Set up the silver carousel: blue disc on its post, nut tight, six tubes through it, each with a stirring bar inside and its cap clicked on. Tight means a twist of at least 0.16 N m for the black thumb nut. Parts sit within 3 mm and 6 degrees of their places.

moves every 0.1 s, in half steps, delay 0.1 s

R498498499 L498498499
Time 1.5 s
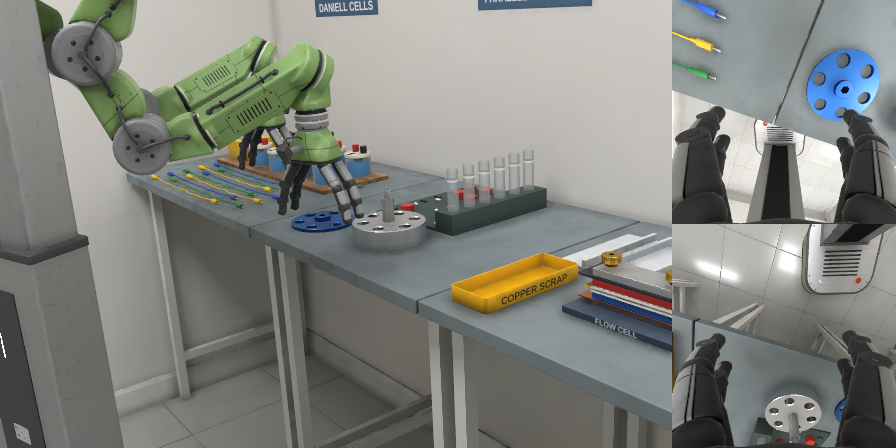C517 R485595582500600500420500560126t518426647i518574647m482574647r482426647e412556571 L454594688500600500580500440126t518574647i518426647m482426647r482574647e387551654

R508498502500498500500t500506500i500494500m500494500r500506500 L491496508500498500500
R526496505500496500500t500512500i500489500m500489500r500511500 L481490524500492500500
R547494511500492500500t500511500i500489500m500489500r500511500e546486507 L465486542500486500500
R566490517501488498500t500509499i500490499m500490499r500510499e564478510 L452480557500482500500
R579484529501486498500t500506500i500489500m500489500r500511500 L438476570500478500500
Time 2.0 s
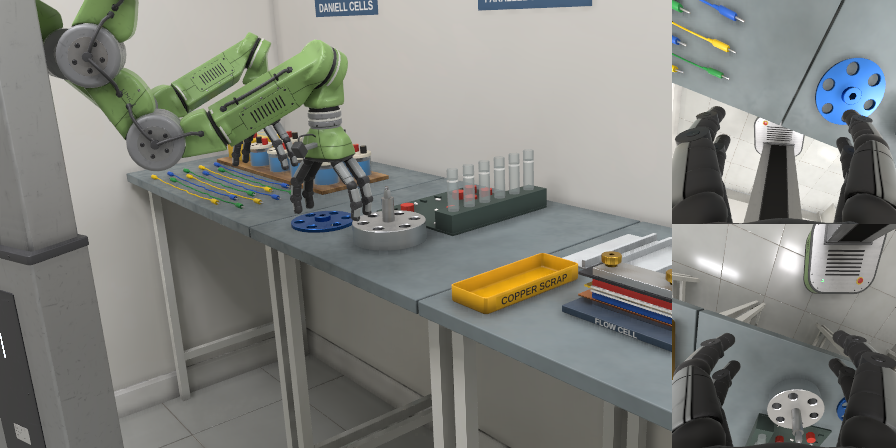C517 R494594584499600500417499555105t518440647i518560647m482560647r482440647e422553572 L448592696500600500585500447126t518574647i518426647m482426647r482574647e385551657

R587478546501484498500t500505500i500489500m500489500r500511500 L427474579500472500500
R578474562501482498500t500505500i500488500m500488500r500512500e587472525 L421476579500472500500
R560472573501484498500t500507500i500489500m500489500r500511500 L418476574500474500500
R533470588501484498500t500508500i500489500m500489500r500511500 L411480570500474500500
R509470600501482498500t500508500i500488500m500488500r500512500e534476533 L406480569501472502500e462480523
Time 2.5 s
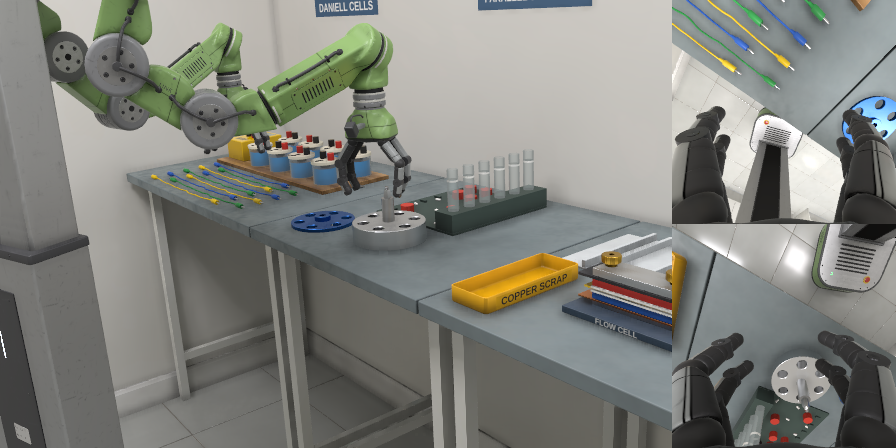C517 R512588601499600500409499542077t518450647i518543647m482543647r482457647e442547579 L428586716501600500595499470126t518574647i518426647m482426647r482574647e376551665

R484474601501482498500t500509500i500495500m500495500r500505500e516478532 L403480564501472502500e460470518
R465478594501484498500t500509500i500495500m500495500r500505500e499480527 L403480556500472500500e458472515
R446480587502484499500t500509500i500497500m500497500r500503500e486484521 L402482551500472500500e459474513
R430484584502482501500t500503500i500493499m500493499r500507499e477488516 L397484548500472500500e457472511
R418486576502482501500t500517497i500473493m500473493r500527493e468488510 L390486543502472501500e455470506
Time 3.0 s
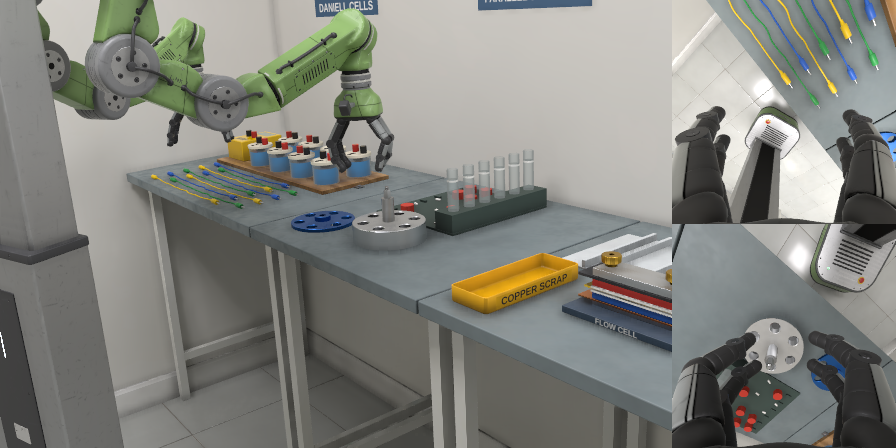C517 R503582626500600499404500527055t518462647i518534647m482534647r482466647e441542585 L402582731501600499600499495126t518574647i518426647m482426647r482574647e364544669

R410488568502482501500t500502500i500498500m500498500r500502500e464490502 L387488540501470502500e454470501
R407490557502482501500t500500501i500508501m500508501r500492501e462490495 L387490532501470502500e458476502
R406492544502484501500t500495501e465490492 L393490526502474501500
R403494535502484501500 L393492517500474500500
R396496529501484502500 L386492513499472502500e461488497
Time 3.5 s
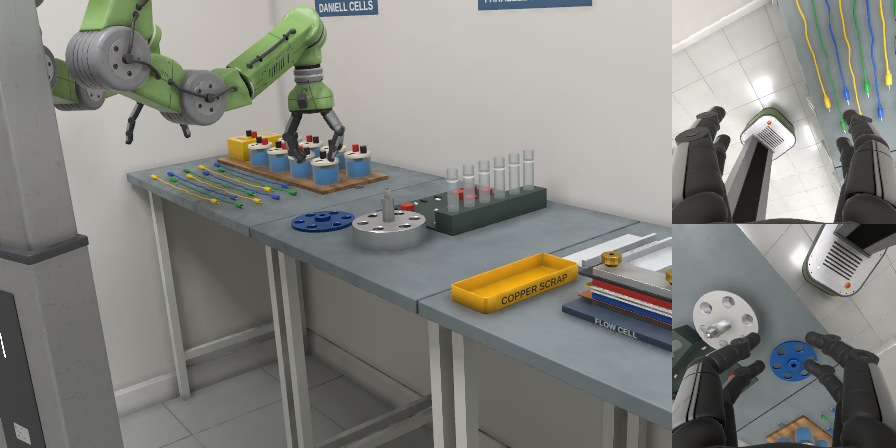C517 R478580641501600500401501512051t518466647i518533646m482533646r482467646e431540583 L373579740501600500598499521126t518574647i518426647m482426647r482574647e353539669

R395496520499484502500 L386494507499472502500e460488493
R397496510499484502500 L391496502501472502500
R398498502501482502500 L391496494501474502500
R393500495501482502500 L387496487499472502500
R392500486499482502500 L387496482500472500500
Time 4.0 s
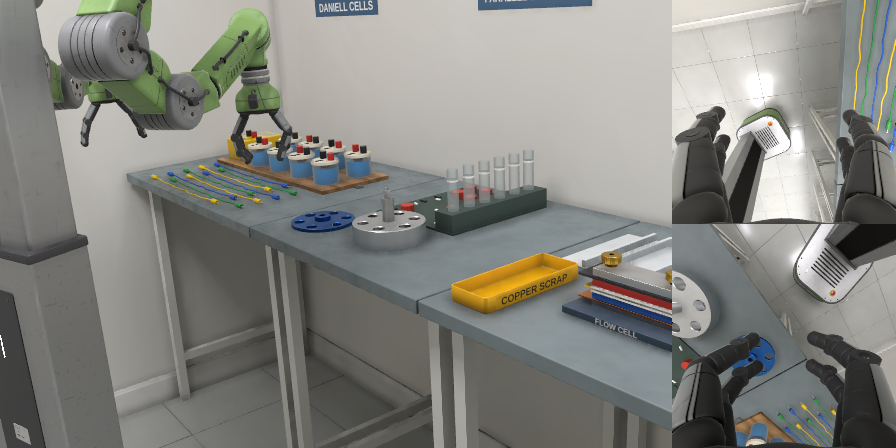C517 R450579644501600500400501496052t518466647i518534646m482534646r482466646e423541575 L343578740501600500589500545126t518574647i518426647m482426647r482574647e342538666

R398498477499484502500 L392498477500474500500
R406498471499486502500 L402498472499476502500e472492482
R416500468499486502500 L411498470499476502500e476494483
R435502471501488502500 L430498474499482502500e481498486
R459502478501492502500 L454498481499488502500e488498490
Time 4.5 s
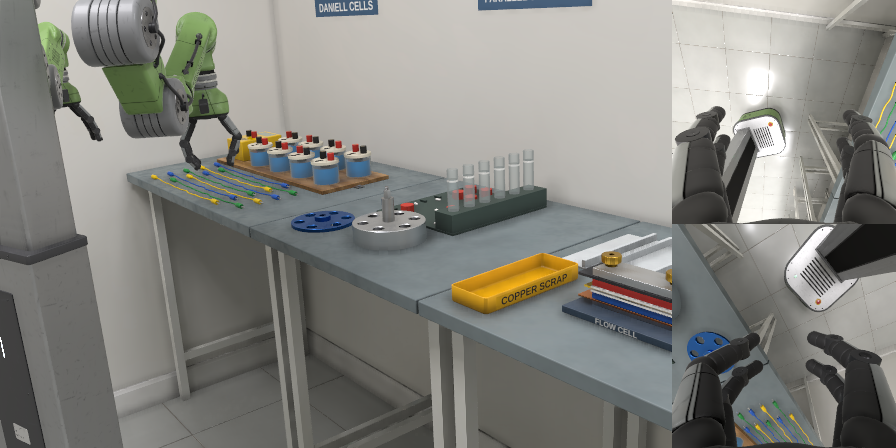C517 R427579637501600500401501483052t518466647i518534646m482534646r482466646e421542564 L318578734501600500577499564126t518574647i518426647m482426647r482574647e335537662

R479500486499496502500 L477498487499494502500
hold
R501500498 L501500498
hold
hold
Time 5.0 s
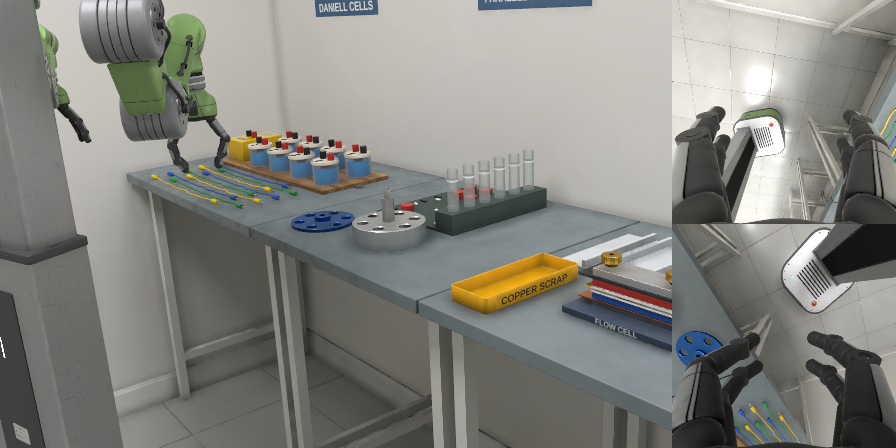C517 R424579636500600500402500481052t518466647i518534646m482534646r482466646e421542563 L315578733500600500575500566126t518574647i518426647m482426647r482574647e334537661

hold
hold
R499500496 L502496494
hold
hold
hold
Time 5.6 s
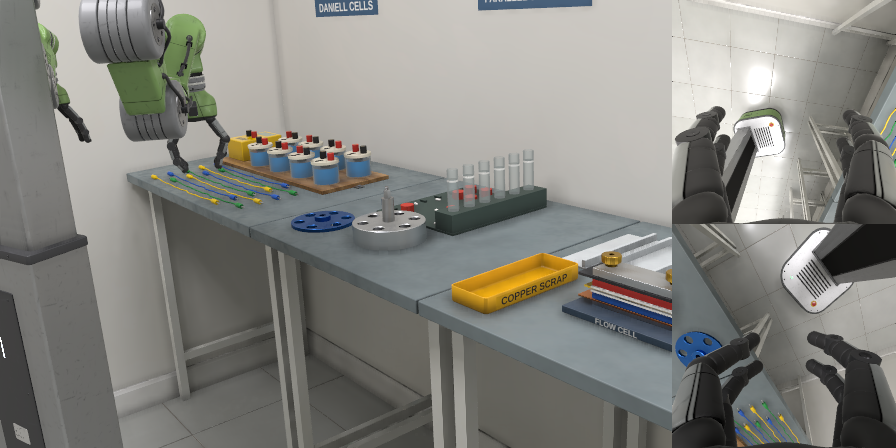C517 R424579636500600500402500481052t518466647i518534646m482534646r482466646e421542563 L315578732500600500576500566126t518574647i518426647m482426647r482574647e334537661

hold
B504495500
B510488500
B518480501
B524473501
R513502499 B530466501
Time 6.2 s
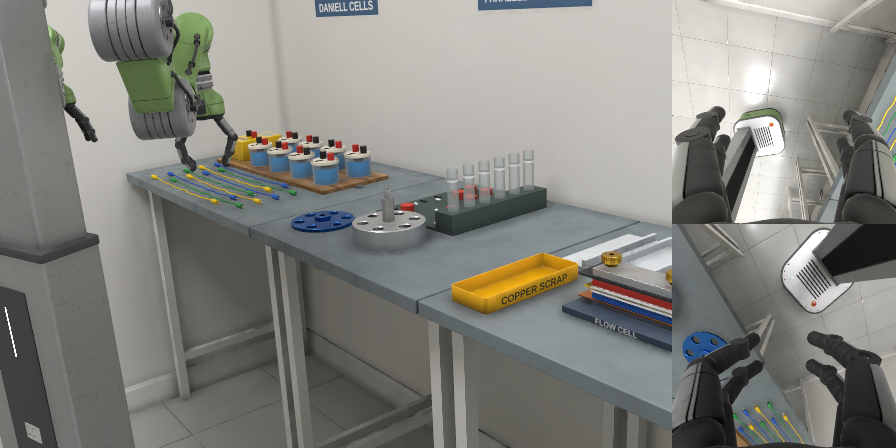C517 R432579636501600500402501481052t518466647i518534646m482534646r482466646e431542563 L323578733501600500575499566126t518574647i518426647m482426647r482574647e344537661

B535460500
B540454500
B543451501
B545449501
B545449501
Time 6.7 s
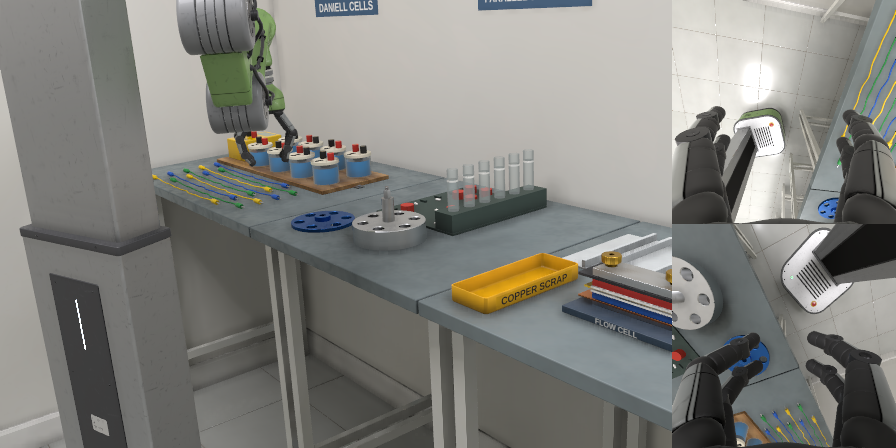C517 R465579639500600500402500481052t518466647i518534646m482534646r482466646e463542566 L356578735500600500575500566126t518574647i518426647m482426647r482574647e376537664

B545448501
B544449501
B542452501
B539456501
B535461501
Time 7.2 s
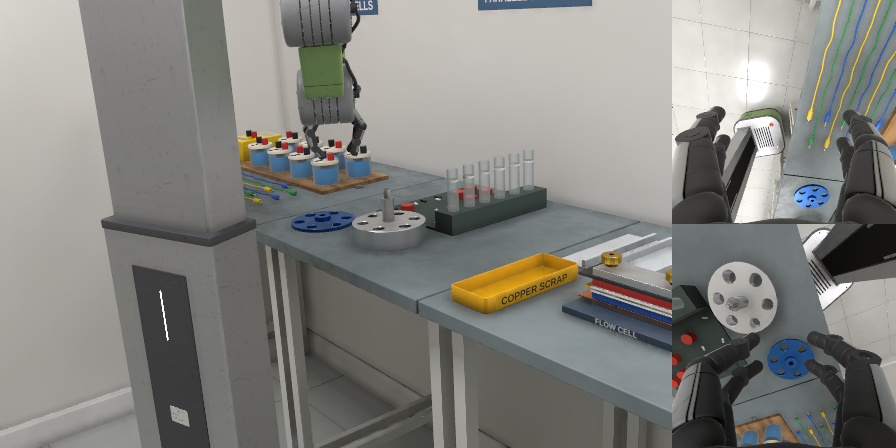C517 R500579642500600500402500480052t518466647i518534646m482534646r482466646e498542569 L391578738500600500575500566126t518574647i518426647m482426647r482574647e410537667

B529467501
B523474500
B516481500
B509489500
hold
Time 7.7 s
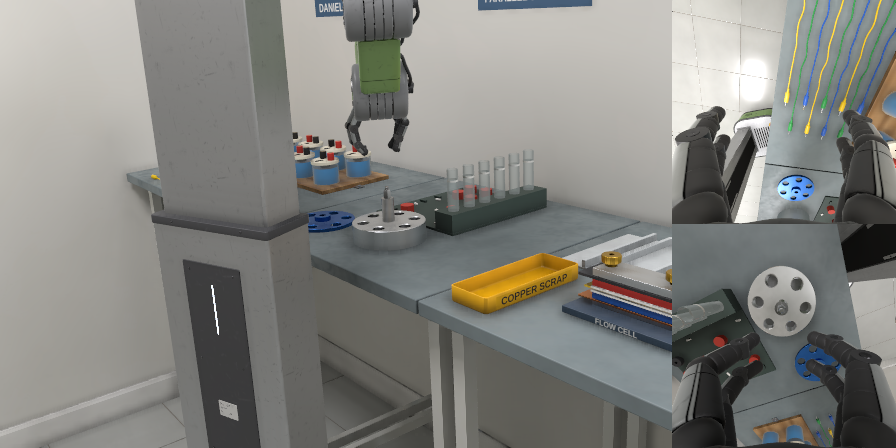C517 R517579644500600500402500480052t518466647i518534646m482534646r482466646e515542570 L408578739500600500575500566126t518574647i518426647m482426647r482574647e427537668

hold
hold
hold
hold
hold
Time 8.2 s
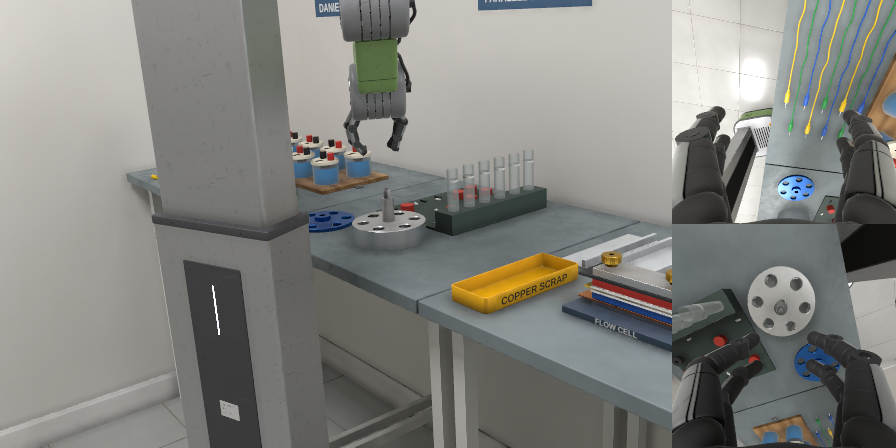C517 R516579644500600500402500480052t518466647i518534646m482534646r482466646e515542571 L406578740500600500575500566126t518574647i518426647m482426647r482574647e427537668

hold
hold
hold
hold
R490500505
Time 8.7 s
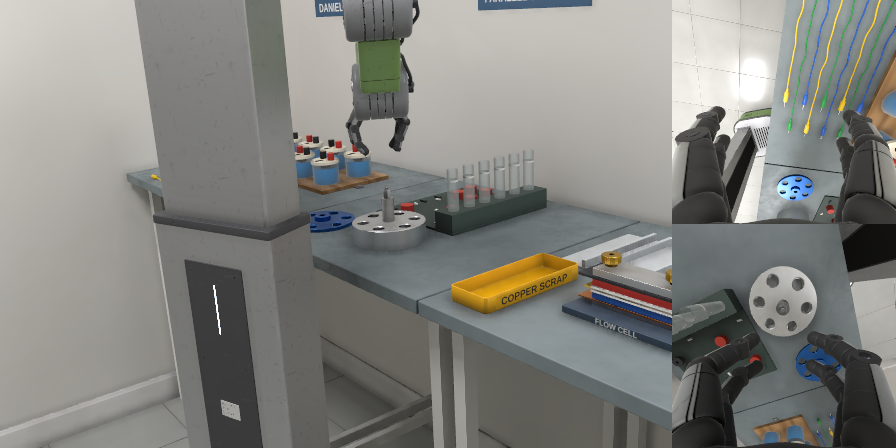C517 R516579644500600500402500480052t518466647i518534646m482534646r482466646e515542571 L407578740500600500575500566126t518574647i518426647m482426647r482574647e427537668

R481506515
R472516525
R466528532e502514530
R457540539e499520537 Le500498500
R447548547
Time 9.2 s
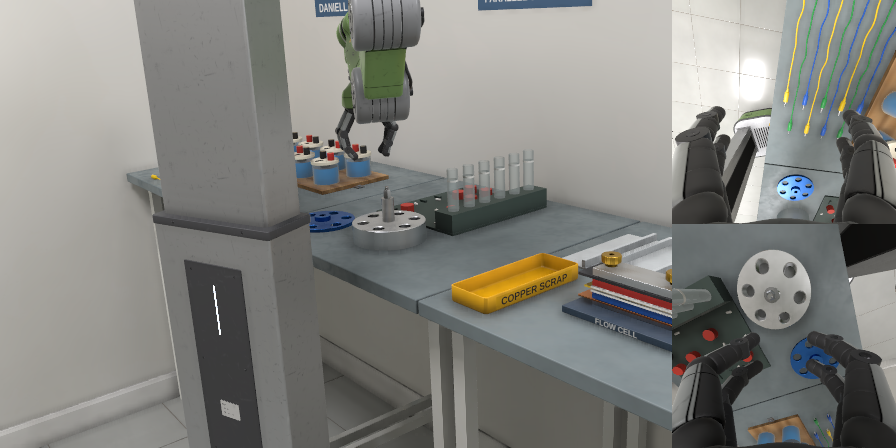C517 R508585651501600499402500480052t518466647i518534646m482534646r482466646e515545578 L407578740500600500575500566126t518574647i518426647m482426647r482574647e427537668

R440554553502502501500
R437560557
R435564556
R438564555
R446560549
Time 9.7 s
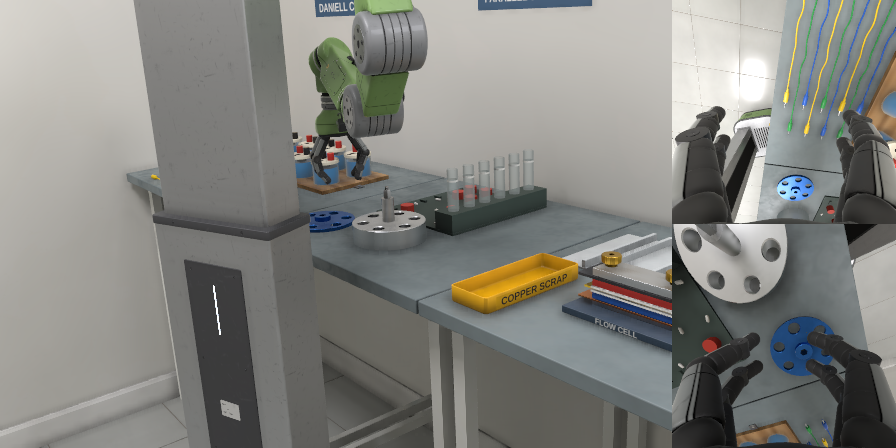C517 R492601666501600499402501481052t518466647i518534646m482534646r482466646e511554594 L407578740500600500575500566126t518574647i518426647m482426647r482574647e427537668

R455552541
R461544532
R470536523
R484530512
R493522504
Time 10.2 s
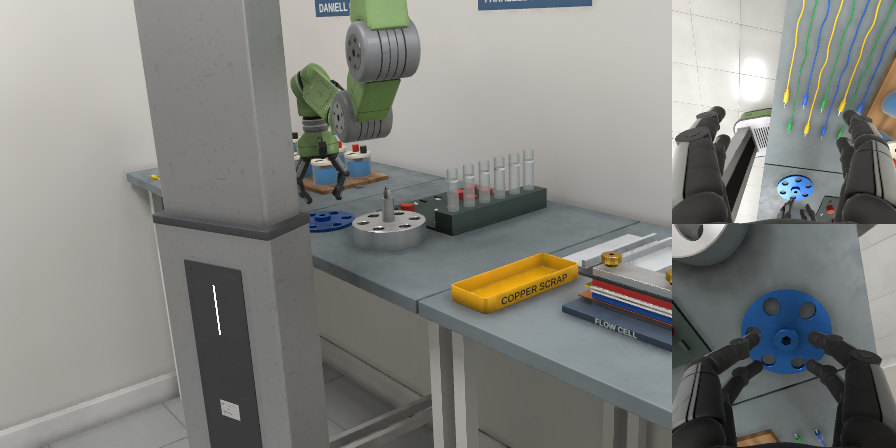C517 R483613675501600500402501481052t518466647i518534646m482534646r482466646e507556602 L407578740500600500575500566126t518574647i518426647m482426647r482574647e427537668

R498510499
R501502498
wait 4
R501500498
hold
hold
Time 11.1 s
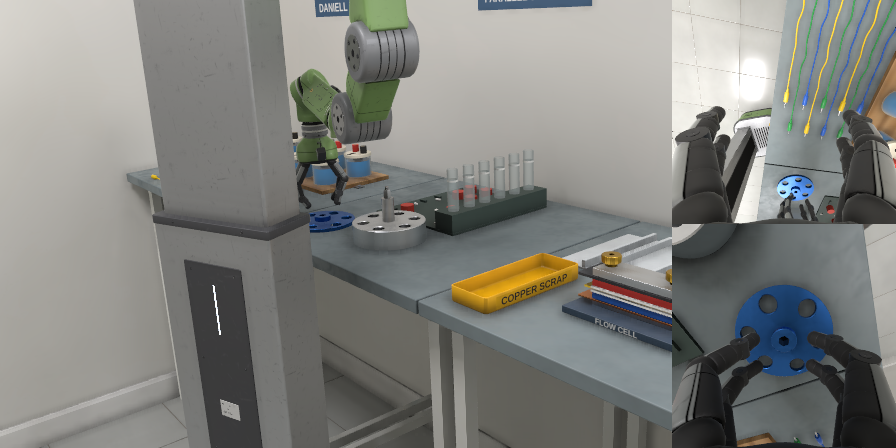C517 R483614675500600500402500481052t518466647i518534646m482534646r482466646e507557602 L407578740500600500575500566126t518574647i518426647m482426647r482574647e427537668

R501500496
hold
hold
R501498498
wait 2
R501518498t500506500i500495500m500495500r500505500
R501536498t500511500i500489500m500489500r500511500
R499542498t500512500i500489500m500489500r500511500
R499534498t500512500i500489500m500489500r500511500
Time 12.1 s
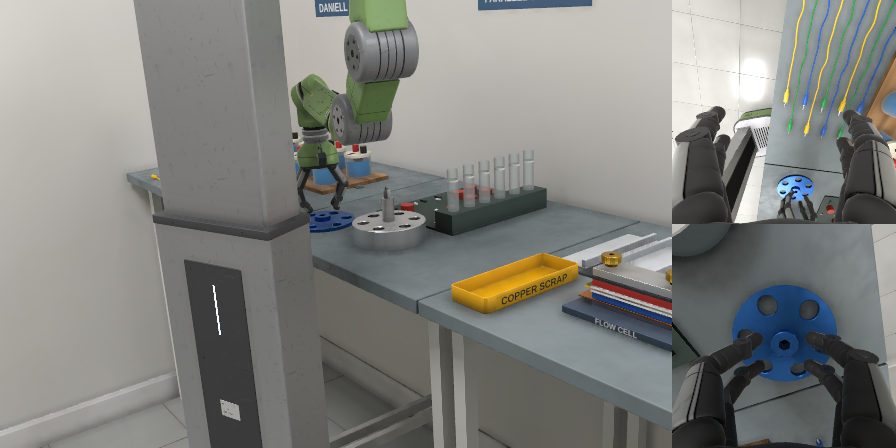C517 R483619675501600500402500481037t518474647i518527646m482527646r482473646e507558602 L407578740500600500575500566126t518574647i518426647m482426647r482574647e427537668

R501520496t500512500i500489500m500489500r500511500
R501508496t500501500i500489500m500489500r500511500
R501504498499502502500t500506498i500494498m500493498r500506498
R501504496499504502500t500512495i500487494m500486494r500512494
R501504496500504500500t500519492i500480490m500479490r500519490
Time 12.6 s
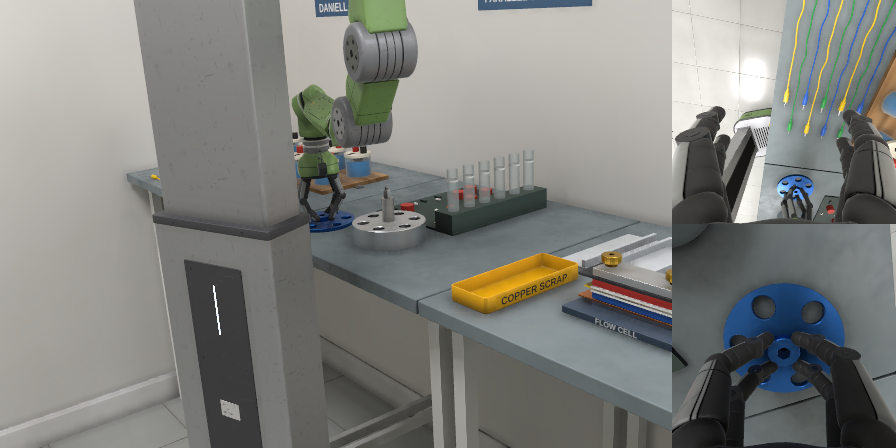C517 R482623675500600500402500482018t519482647i518516646m482517647r482485646e507559602 L407578739500600500575500566126t518574647i518426647m482426647r482574647e427537668

Rt500513495i500484493m500483493r500515494
R501500498500502500500t499512495i500483493m500482493r500516494
R501500496500504500500t499512495i500482492m500482492r500517493
Rt499510496i500485494m500485494r500514494
R501498496500502500500t499507497i500489496m500489496r500510496
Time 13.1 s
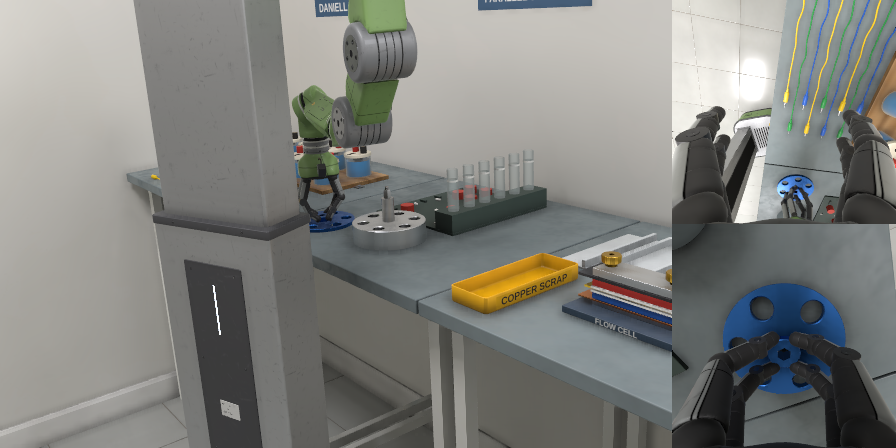C517 R483623675500600500401500485009t520488645i518514645m482514645r482487645e507559602 L407578740500600500575500566126t518574647i518426647m482426647r482574647e427537668

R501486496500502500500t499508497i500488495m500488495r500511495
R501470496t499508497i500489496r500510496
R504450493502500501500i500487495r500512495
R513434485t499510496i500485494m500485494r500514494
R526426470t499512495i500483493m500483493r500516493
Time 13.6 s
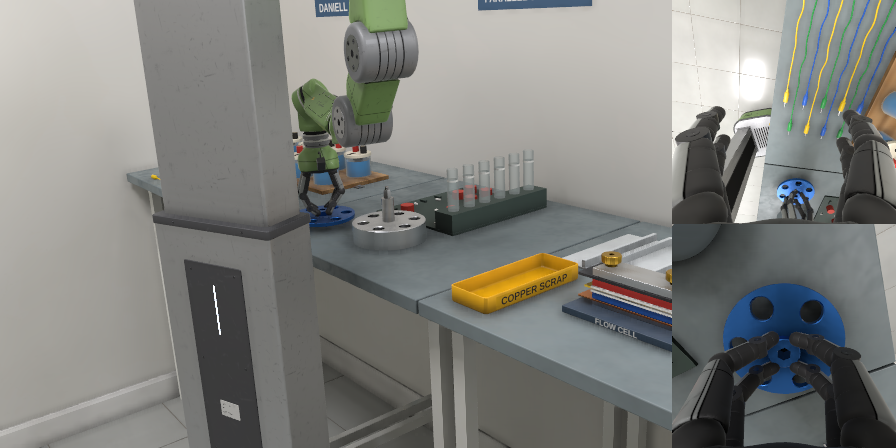C517 R483617674500600500401500486010t520488645i518514645m482514645r482487645e508558600 L407578740500600500575500566126t518574647i518426647m482426647r482574647e427537668

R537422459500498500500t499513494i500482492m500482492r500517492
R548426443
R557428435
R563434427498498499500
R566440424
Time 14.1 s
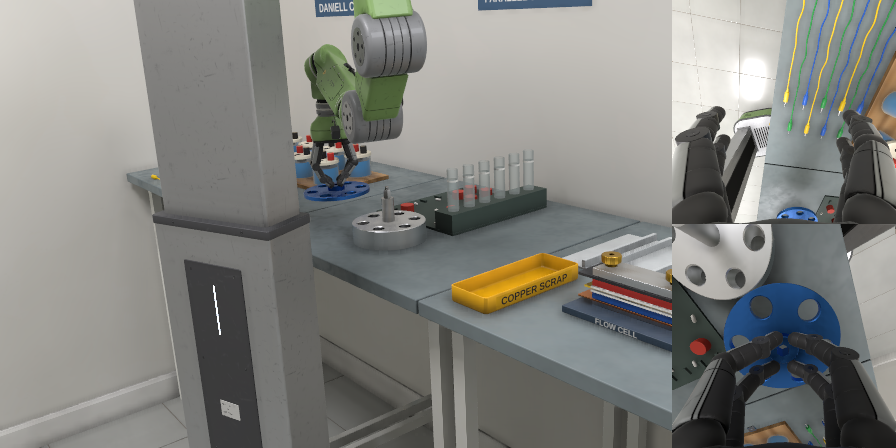C517 R495598661499600501401500485002t520493643i518512645m482508643r482488644e514553586 L407578740500600500575500566126t518574647i518426647m482426647r482574647e427537668

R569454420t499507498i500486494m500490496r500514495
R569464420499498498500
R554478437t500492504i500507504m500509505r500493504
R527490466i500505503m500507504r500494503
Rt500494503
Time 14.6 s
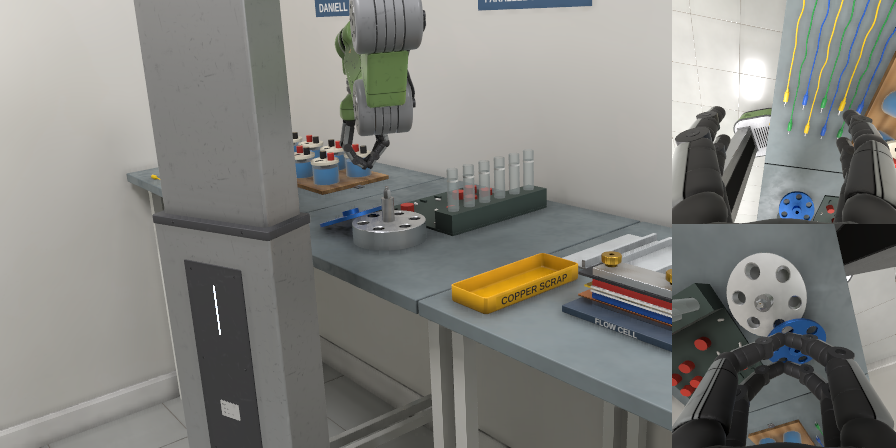C517 R511588644500600501401500483001t519492645i518509645m482508644r482492645e516548570 L407578739500600500575500566126t518574647i518426647m482426647r482574647e427537668

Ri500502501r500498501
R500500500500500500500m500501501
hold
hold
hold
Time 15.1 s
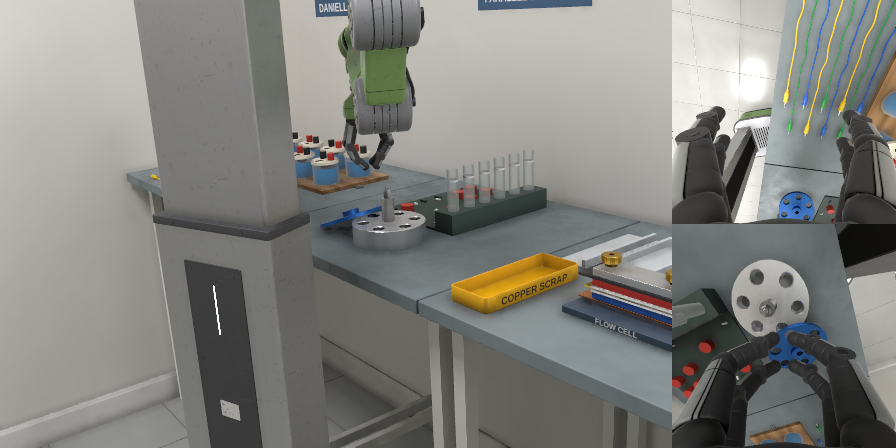C517 R511588644500600501401500483007t519488647i518512646m482512647r482488646e516548570 L407578740500600500575500566126t518574647i518426647m482426647r482574647e427537668

hold
R494502507495500496500t500499500i500501500m500501500r500499500
R487506517490500491500t500493500i500507500m500506500r500493500
R478512527487500488500t500488500i500512500m500512500r500488500
R471516535487500488500t500484500i500516500m500516500r500484500
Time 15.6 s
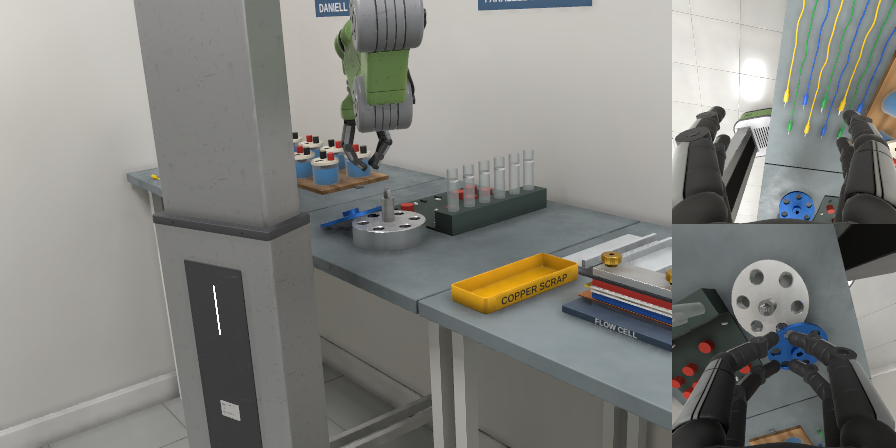C517 R509589646504600496401503483015t519484647i518515646m482515647r482485646e515546577 L407578739500600500575500566126t518574647i518426647m482426647r482574647e427537668

R467520542486500490500t500484500i500516500m500516500r500484500
R464524546486500490500
R463534547487500488500
R464544546487500488500i500503500
R471548535486500490500
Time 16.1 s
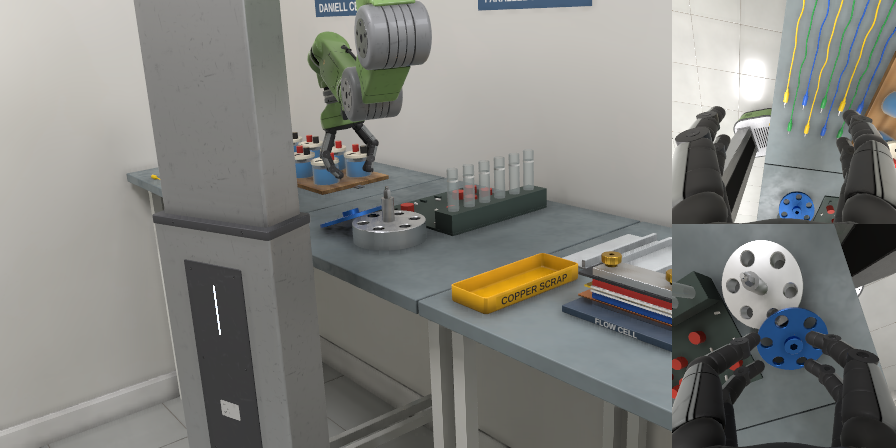C517 R500596658516597482402512482051t519466647i518533646m482533647r482467646e510545597 L407578740500600500575500566126t518574647i518426647m482426647r482574647e427537668

R479548523488500490500
R490544512493500494500
R498536501499500498500
R504526495
R504518493
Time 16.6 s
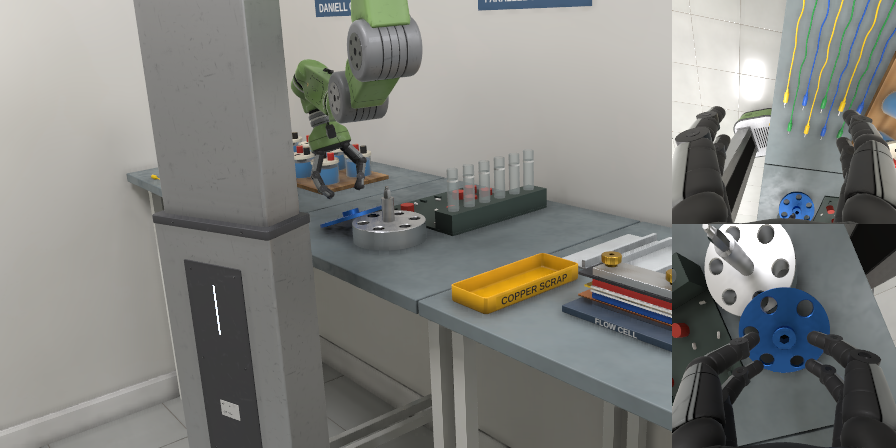C517 R496607663522594474403518481052t519466647i518534646m482534647r482467646e507549605 L407578740500600500575500566126t518574647i518426647m482426647r482574647e427537668

hold
hold
R501500498
hold
hold
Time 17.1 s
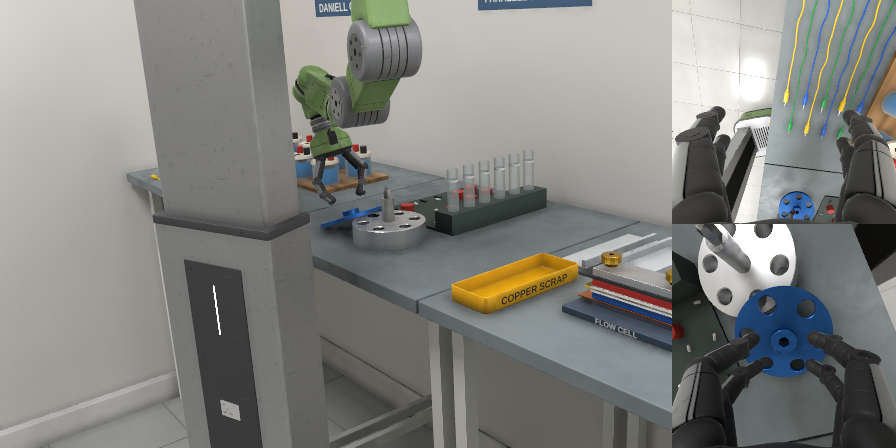C517 R497609662522594475403517481052t519466647i518534646m482534647r482467646e507550605 L407578740500600500575500566126t518574647i518426647m482426647r482574647e427537668

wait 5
R499498498
hold
hold
hold
R504516493498500499500t500506500i500495500m500494500r500505500
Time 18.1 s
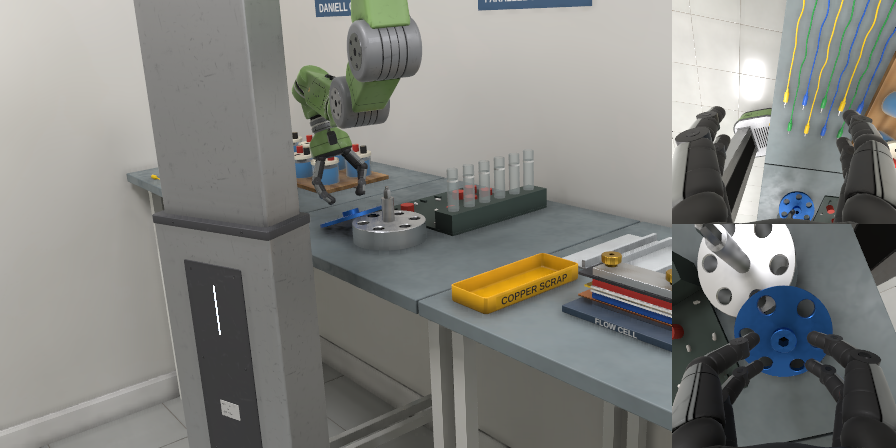C517 R497609662522594475403517481052t519466647i518534646m482534647r482467646e507550605 L407578740500600500575500566126t518574647i518426647m482426647r482574647e427537668

R507534490t500512500i500489500m500488500r500511500
R510538488t500512500i500488500m500488500r500512500
R507530490t500513500i500488500m500487500r500511500
R505518491t500512500i500488500m500488500r500511500
R504508495t500506500i500490500m500494500r500510500
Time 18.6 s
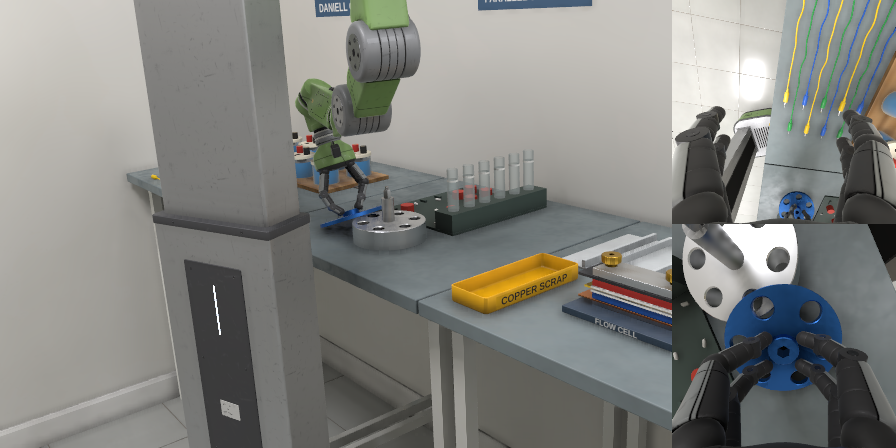C517 R498617660522594474403517481019t519483647i518518647m482518647r482481646e508554603 L407578740500600500575500566126t518574647i518426647m482426647r482574647e427537668

R501502496500498500500t500505499i500495500m500494499r500505500
Rt499505498i500496498m500493497r500504498
Rt499511495i500488494m500484493r500512494
Rt499517492i500480490m500477489r500520490
Rt499517492i500479490m500476489r500521490
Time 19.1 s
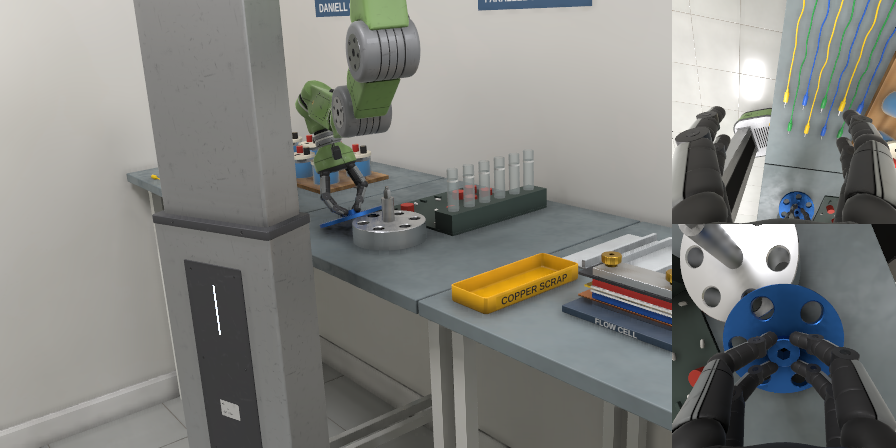C517 R498617660522594474404517480010t519487646i518513645m482514646r482486645e508554603 L407578740500600500575500566126t518574647i518426647m482426647r482574647e427537668

hold
hold
R501498498500502500500
R501496498
R500492500
R500482500
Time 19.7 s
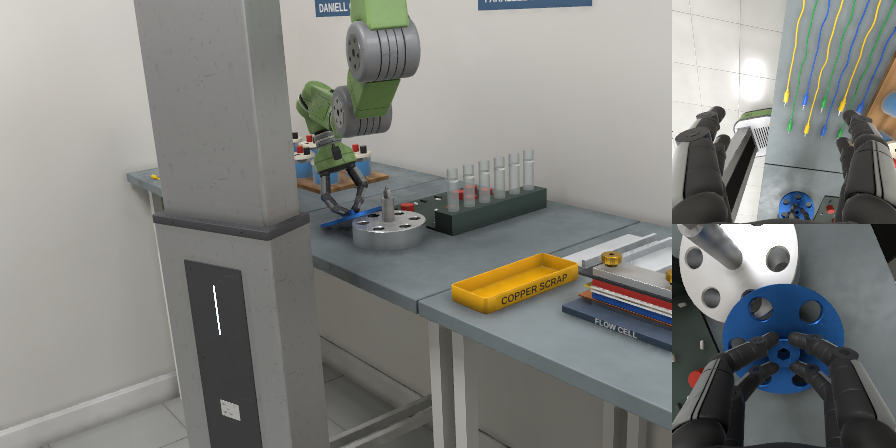C517 R499617660522594473403517481009t519488646i518512645m482513646r482486645e508554603 L407578740500600500575500566126t518574647i518426647m482426647r482574647e427537668

R498474499
R499472498
R499470498
R501474498
R501480498
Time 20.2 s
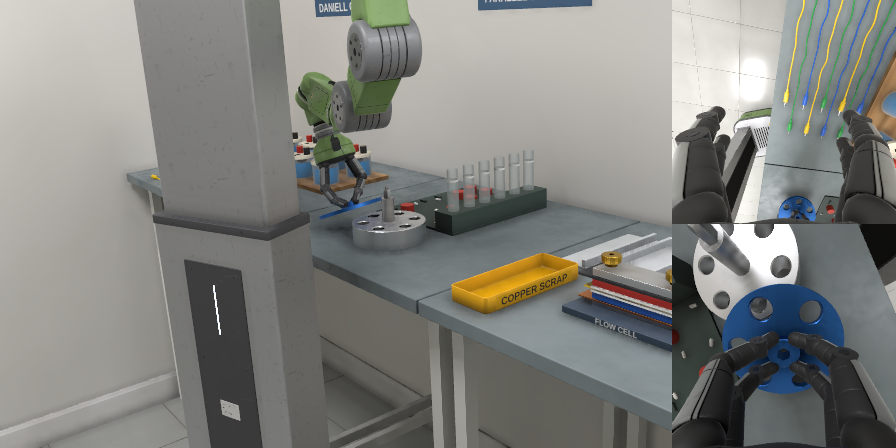C517 R498611660522594474403517481008t519488646i518512645m482513646r482486645e508551603 L407578740500600500575500566126t518574647i518426647m482426647r482574647e427537668

hold
R501496498
hold
hold
hold
